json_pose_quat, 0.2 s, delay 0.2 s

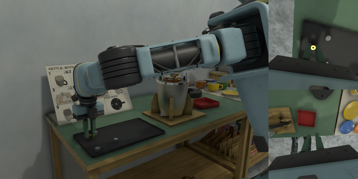R 393 -329 297, -1 0 -100, 1 -100 0, 16. L 513 459 32, -1 1 -100, -15 -99 -1, 16. Base. Camera -159 874 395, 69 -68 -23, -70 -71 0
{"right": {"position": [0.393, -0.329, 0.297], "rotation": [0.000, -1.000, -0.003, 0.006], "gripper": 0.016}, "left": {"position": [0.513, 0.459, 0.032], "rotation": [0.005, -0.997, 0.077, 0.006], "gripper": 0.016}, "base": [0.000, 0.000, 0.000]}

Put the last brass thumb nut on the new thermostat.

{"left": {"position": [0.509, 0.399, 0.093], "rotation": [0.002, -1.000, -0.003, 0.006], "gripper": 0.009}}
